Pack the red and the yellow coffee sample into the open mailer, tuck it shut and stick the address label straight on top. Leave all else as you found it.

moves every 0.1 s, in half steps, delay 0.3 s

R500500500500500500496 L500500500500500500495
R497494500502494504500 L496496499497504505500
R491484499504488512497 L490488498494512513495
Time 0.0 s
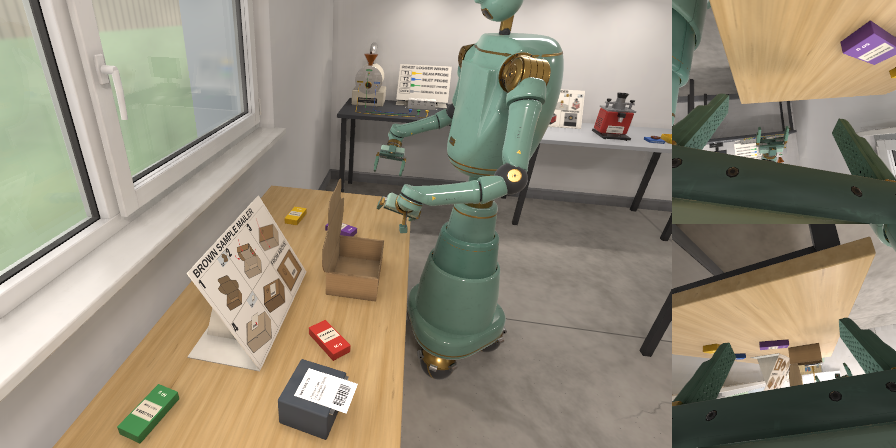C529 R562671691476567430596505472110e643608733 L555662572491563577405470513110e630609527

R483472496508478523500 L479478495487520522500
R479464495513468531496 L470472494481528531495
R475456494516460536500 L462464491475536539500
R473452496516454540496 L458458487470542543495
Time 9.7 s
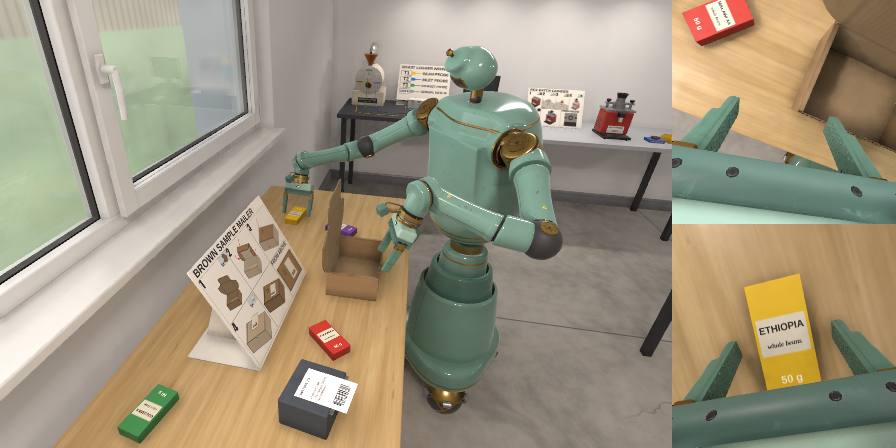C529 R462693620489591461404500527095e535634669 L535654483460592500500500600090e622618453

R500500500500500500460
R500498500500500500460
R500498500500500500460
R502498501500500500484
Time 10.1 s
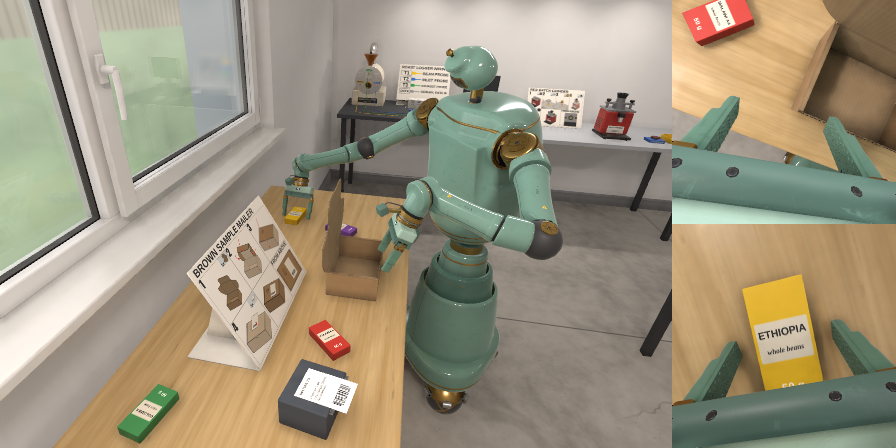C529 R462695620489591461404500527095e535635668 L535654483460592500500500600090e622618453

hold
hold
hold
hold
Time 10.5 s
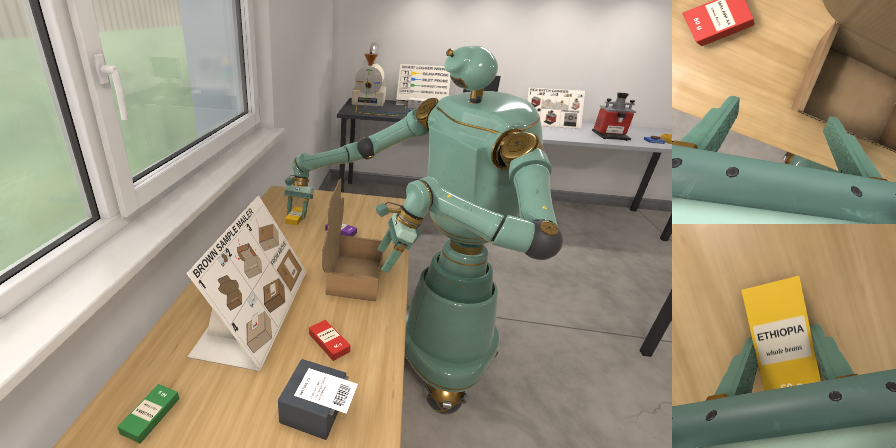C529 R462695620489591461404500527053e535635668 L535654483460592500500500600090e622618453

hold
hold
R500498500
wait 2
R500480500
R501460498
R508436496499504502500
R518424491500508500500
R540432481500518500500
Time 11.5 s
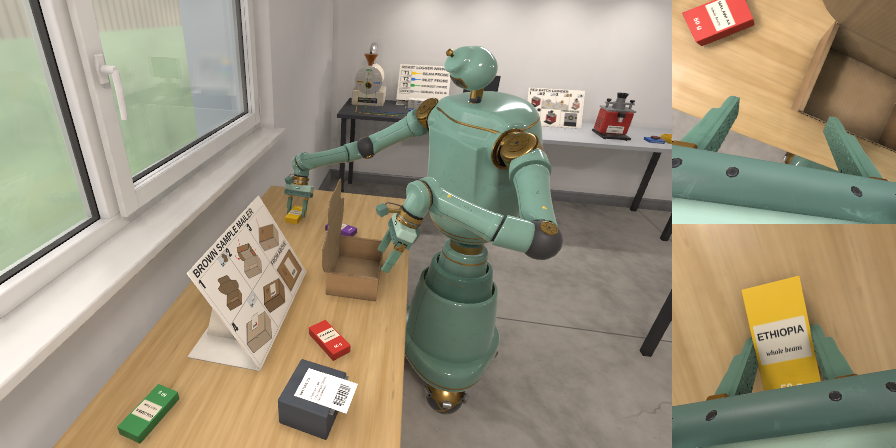C529 R462694620489591461404500527053e535634669 L535655483460592500500500600090e622618453

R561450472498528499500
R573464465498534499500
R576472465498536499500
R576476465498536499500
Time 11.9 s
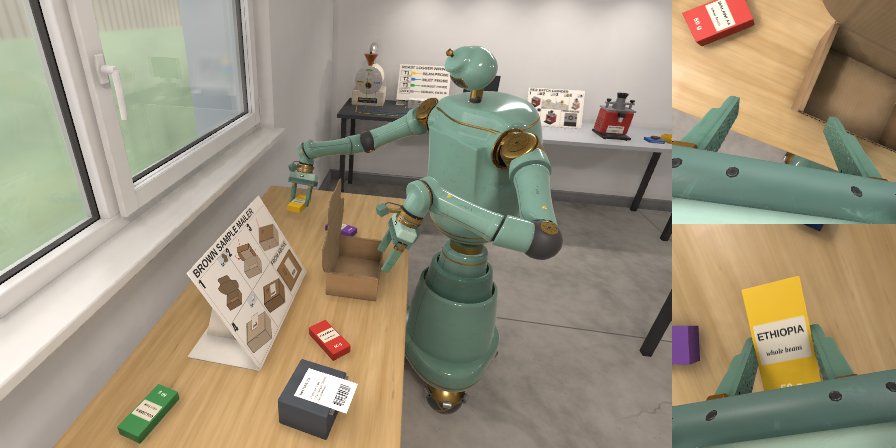C529 R466680617485592462406499534053e536630676 L535654483460592500500500600090e622618453

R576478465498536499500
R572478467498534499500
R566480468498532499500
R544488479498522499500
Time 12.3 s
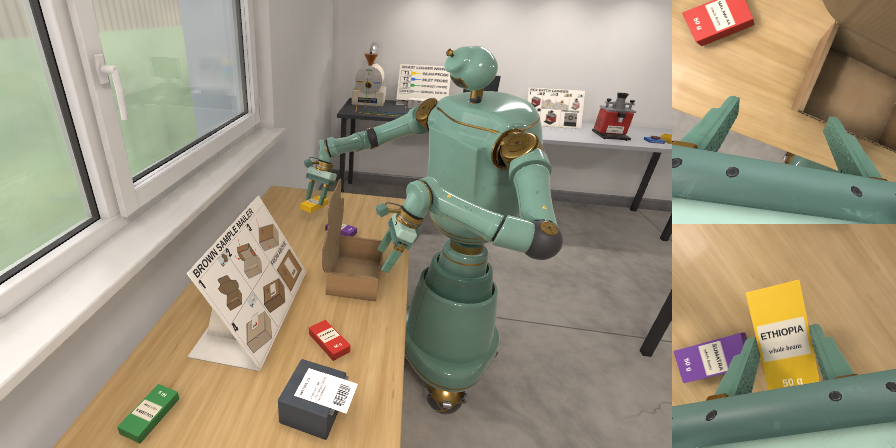C529 R483673610475591468420499560047e541628684 L535655483460592500500500600090e622618453

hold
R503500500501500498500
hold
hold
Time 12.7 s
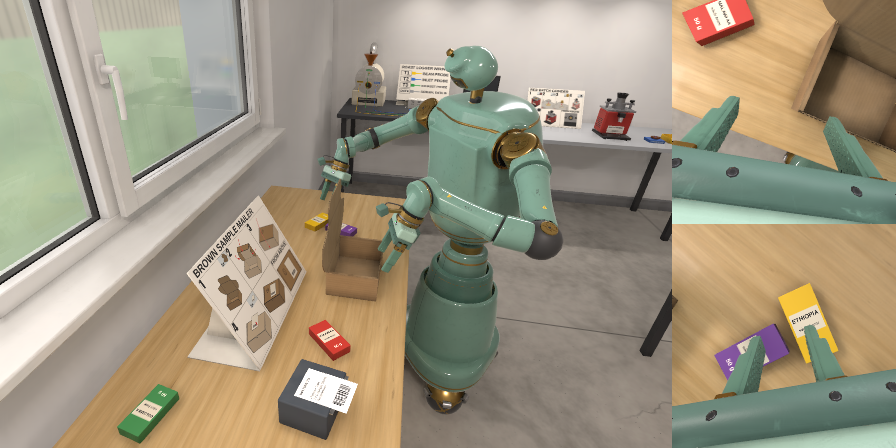C529 R494670604469591472433500574043e542629685 L535654483460592500500500600090e622618453

R498510503501496498504
R491526509501492498512
R484544513504488498500
R480556518505484496508
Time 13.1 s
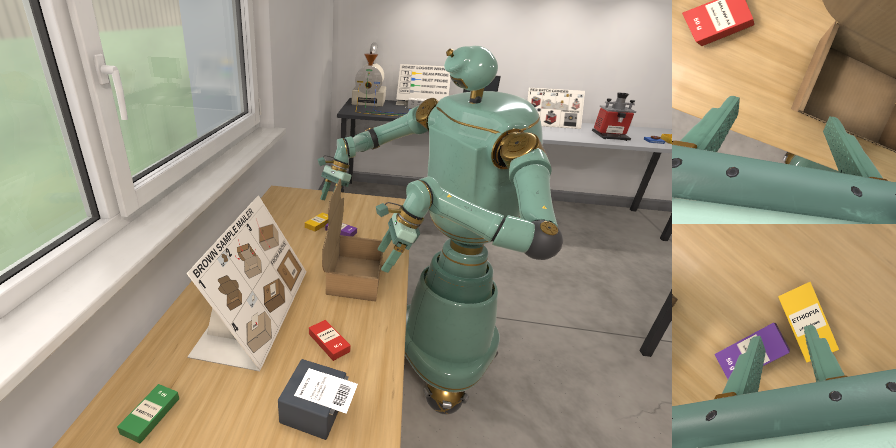C529 R494670604470591473432500574045e542629685 L535654483460592500500500600090e622618453

R479562517505480496500
R480560518505482496503
R484548516504486498500
R490530510501492498500
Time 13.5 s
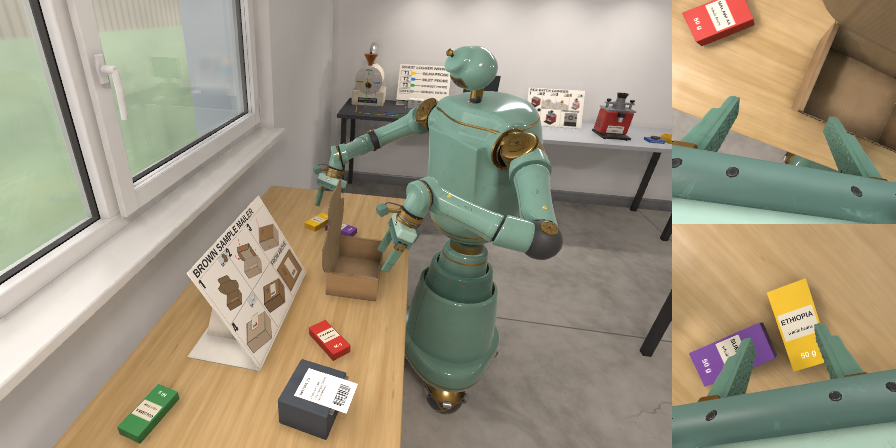C529 R491680607475593472425500567063e543631684 L535654483460592500500500600090e622618453

R497514505501496498500
hold
hold
R498510496
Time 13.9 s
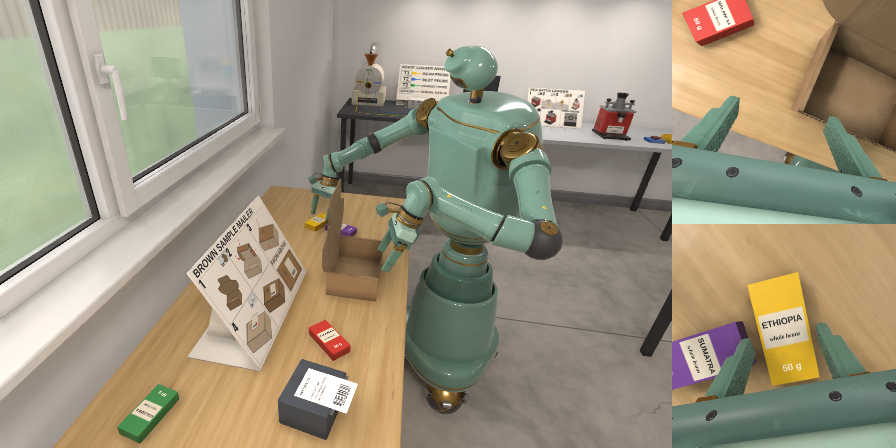C529 R488689610480594472420500560066e544633683 L535654483460592500500500600090e622618453

R495522494
R496528492
R497526493
R498516496
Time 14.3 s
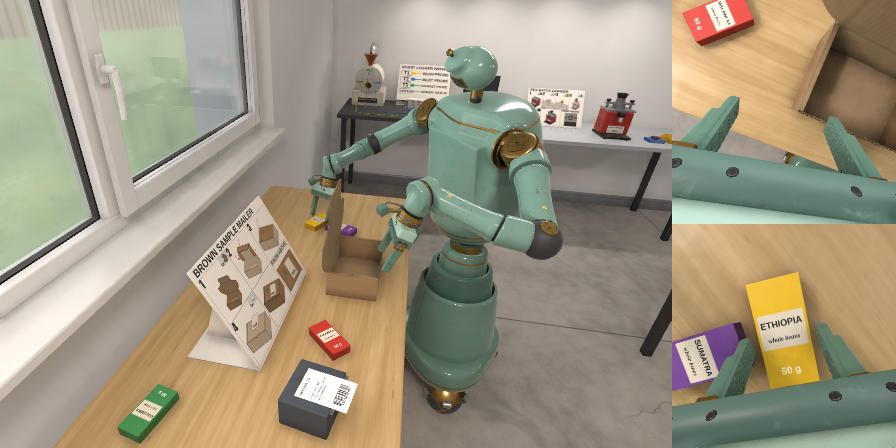C529 R487691609480594473419500559066e544634682 L535654483460592500500500600090e622618453

hold
hold
R502498501500500500477
hold
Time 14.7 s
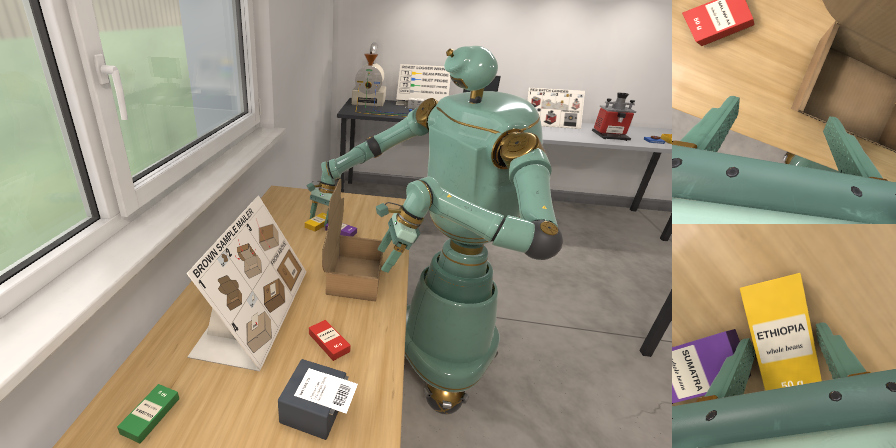C529 R486696608480594473419500559066e544636679 L535654483460592500500500600090e622618453

hold
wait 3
R500484500
R501466498
R501444498499502502500
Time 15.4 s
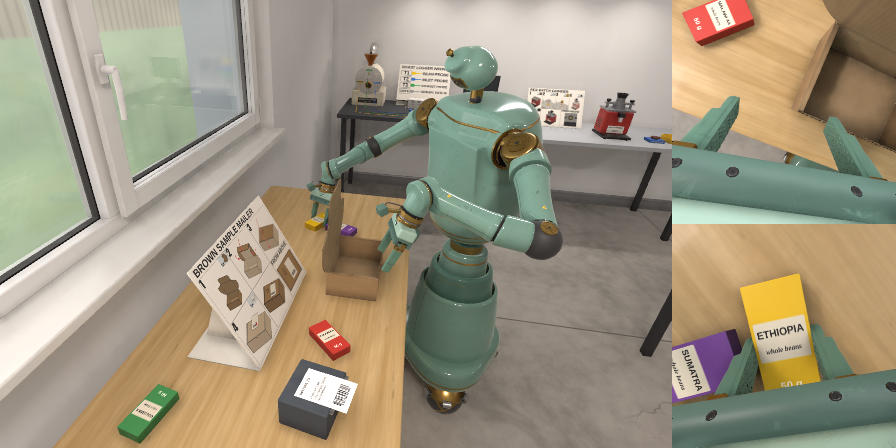C529 R487695608480594473419500559053e544636679 L535654483460592500500500600090e622618453

R505428496499504502500
R515424489498512503500
R525424481495520504500
R532438478495524504500
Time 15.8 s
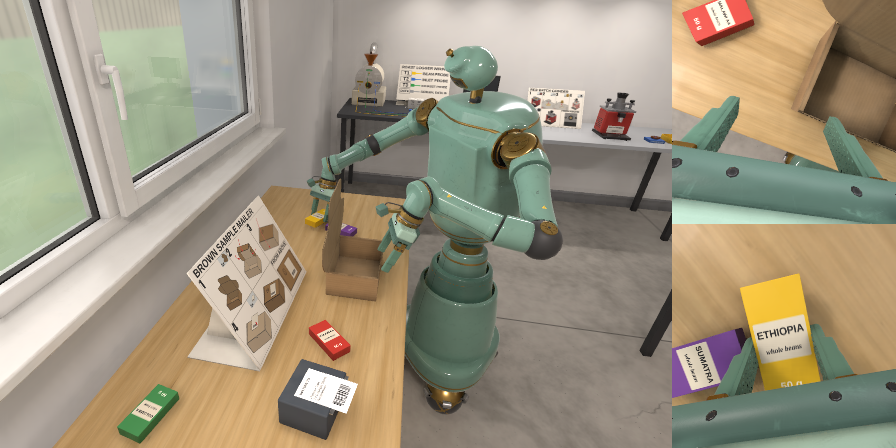C529 R487689608479594472420500560053e543634681 L535655483460592500500500600090e622618453

R532450478495526504500
R525466481496520502500
R518476488496512502500
R509488494497506500500
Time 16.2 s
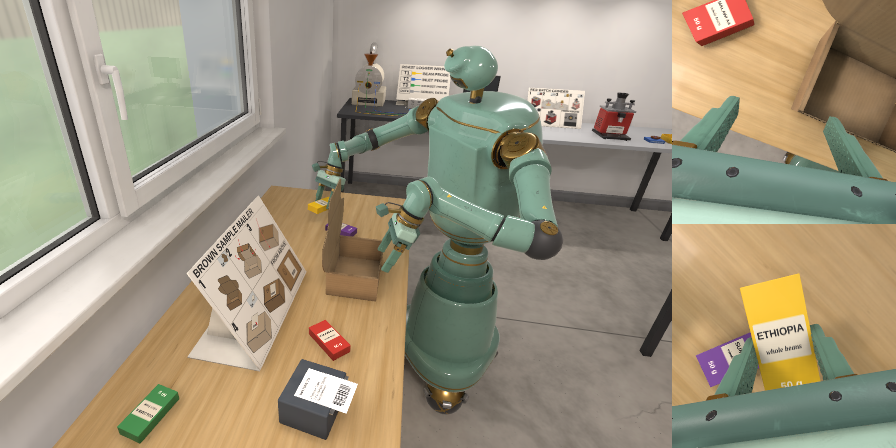C529 R491674605473592473428499569053e541629683 L535654483460592500500500600090e622618453

hold
hold
hold
hold
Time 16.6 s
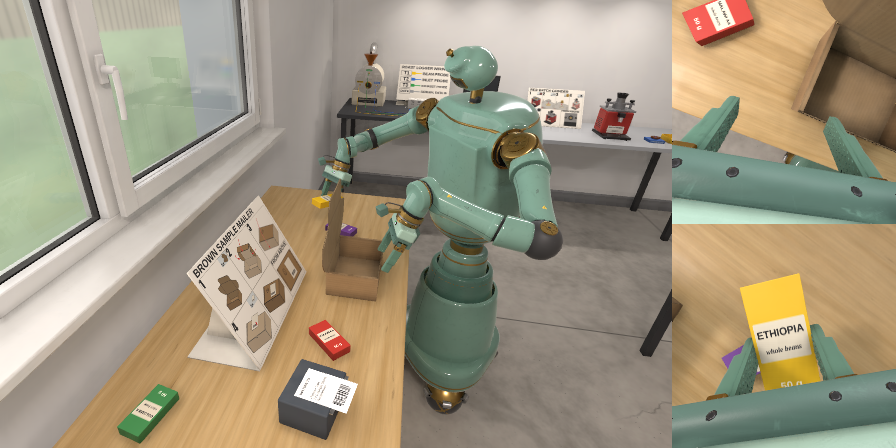C529 R495669602469591474436500577053e540629683 L535655483460592500500500600090e622618453

B500504497
B499511492
B499519485
B499526480
B498533474
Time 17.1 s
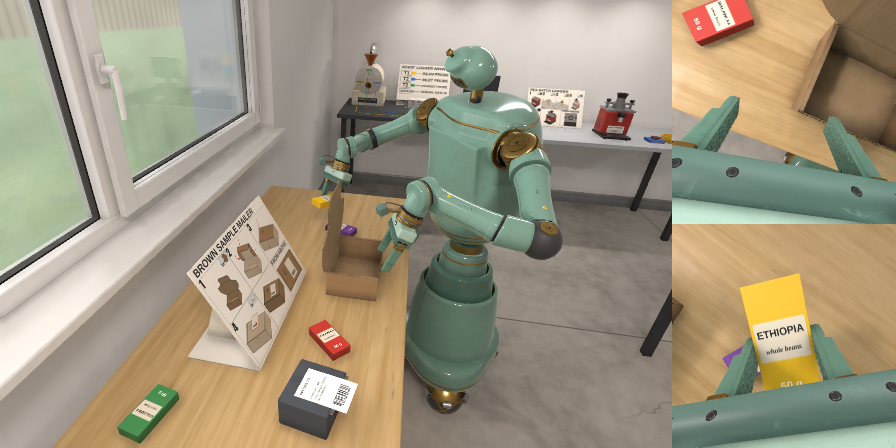C529 R495669602469591474436500577053e541629683 L535654483460592500500500600090e622618452

B498540469
B498545464
B498550461
B498555457
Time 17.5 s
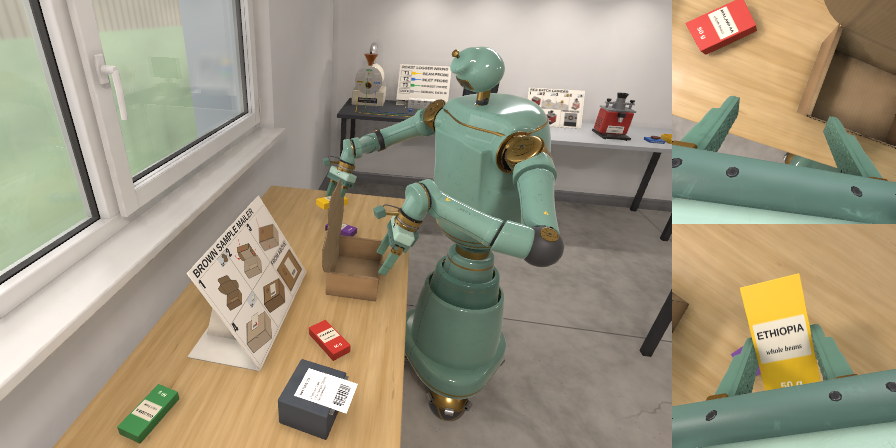C529 R499669600468591475440500580053e550629678 L533654480460592502505500600090e618618444

B499557455
B499559454
B498561453
B498560453
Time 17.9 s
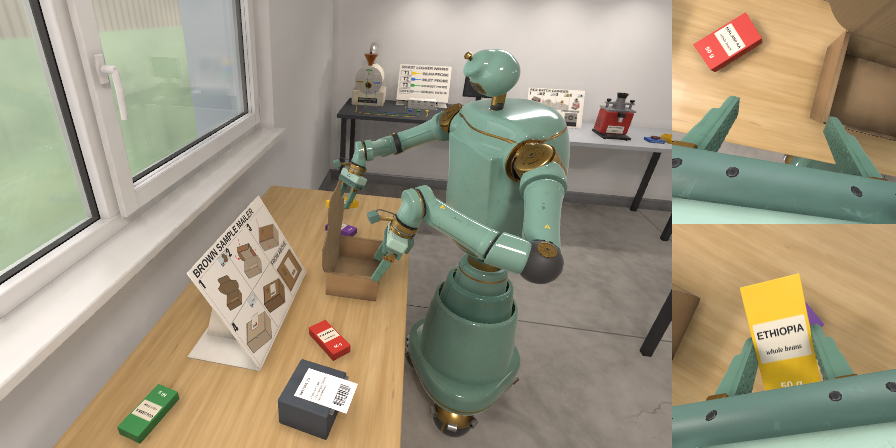C529 R510669596465591480450500587053e569629667 L529654472460592507517500598090e609618427

B498558455
B498556456
B498553459
B498549462
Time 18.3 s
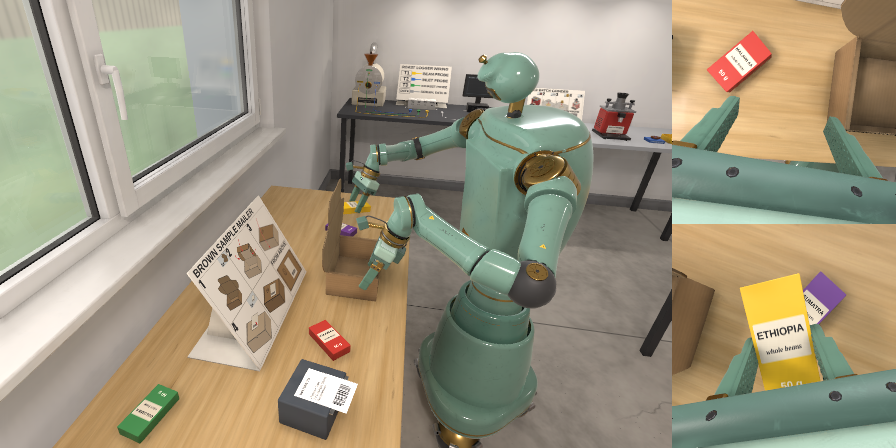C529 R521669588462591485463500593053e589629651 L522654463462592512531500595090e595618408

B499542467
B499537471
B498530477
B498523483
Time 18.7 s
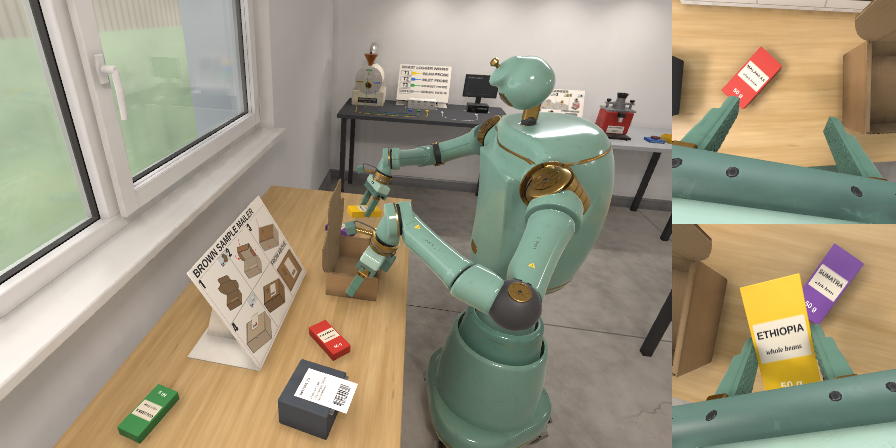C529 R529669582461591489473500596053e605629635 L516655457463592516541500591090e582618392

B499515488
B500507494
hold
hold
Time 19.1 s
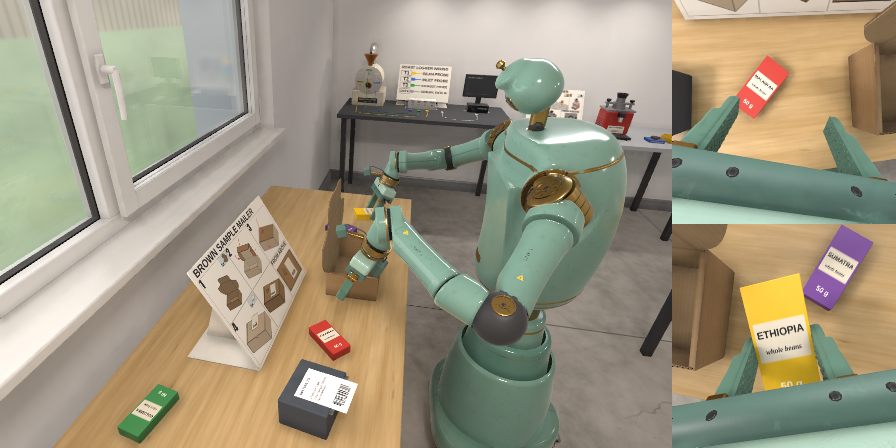C529 R534669576460591492481500598053e613629625 L511655452465592520548500587090e573618384

hold
hold
hold
R498498486500504500500 L498508496500506500500
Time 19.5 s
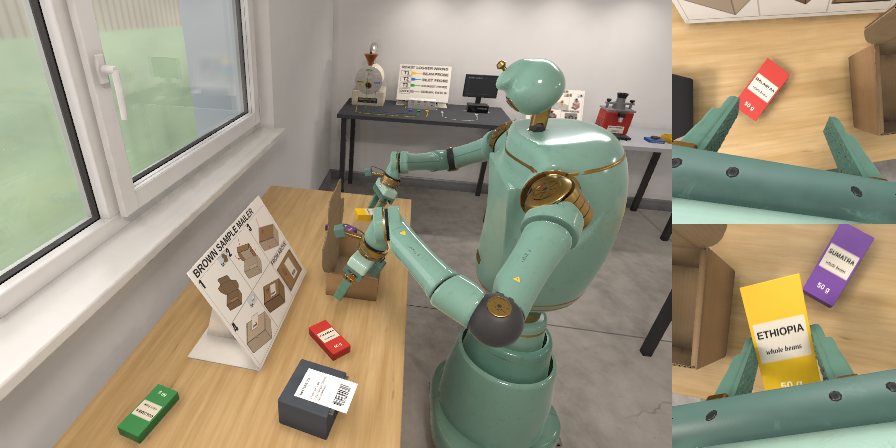C529 R535669576460591493483500598053e614629623 L511655453465592520549500587090e571618383

R494498467500508500500 L493520493498512499503
R490498442500512497500 L488538486497518498500
R485500424501516496500 L484550484498524496500
R481500411501520496500 L479556481498530496500
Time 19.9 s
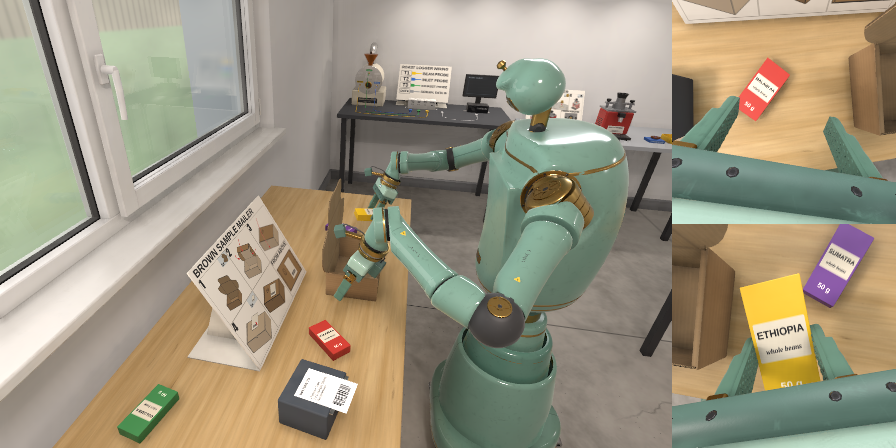C529 R535669575460591493483500599053e613629623 L510655452465592520551500586090e571618383

R483500405500522497500 L479560478497532498500
R483498405498522496500 L479566481497532498500
R483498405498520496500 L480570483497530498503
R482498410501518496500 L481572492498522499500
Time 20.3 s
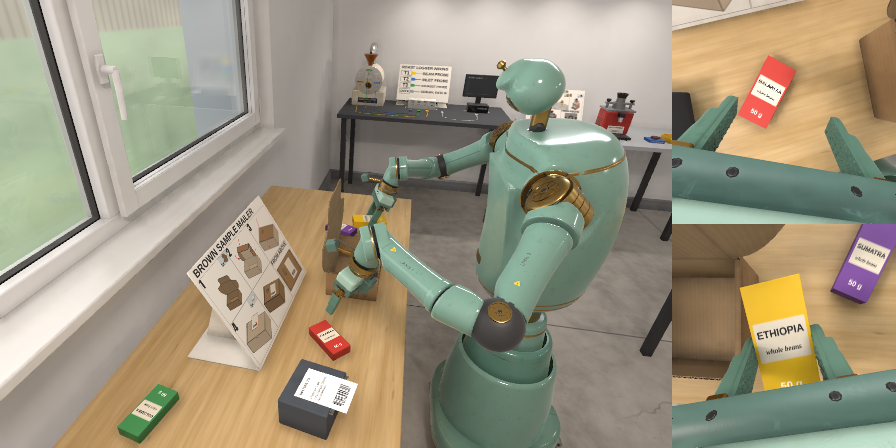C529 R531669560462592498495500600053e601634613 L507665449472593524565500576093e573621384

R485498416500518497500 L484568499498514499500
R490498437500514497500 L491554503
R494498459498508499500 L495536507500502500500
R498498482500504500500 L498516506
